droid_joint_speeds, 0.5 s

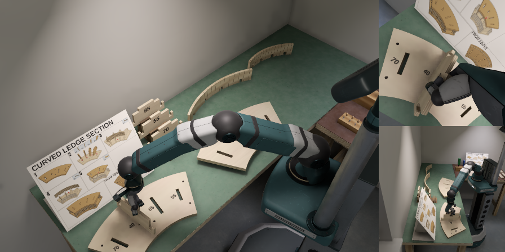R joints -39 56 69 59 55, 499 399 83, -62 14 -77, 73 -25 -63, 0, tips 42 41 83, 19 36 73, 6 36 72. Torso joints 697. Base. Camera -20 867 1322, 37 -55 -75, -84 -55 0

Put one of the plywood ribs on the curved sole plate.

[-0.01, 0.05, -0.04, -0.01, 0.01, 1.00, 0.000, 0.000, 0.000, 0.000, 0.000, 0.000, 0.000, 0.000, 0.000, 0.000, 0.000, 0.000, 0.000]
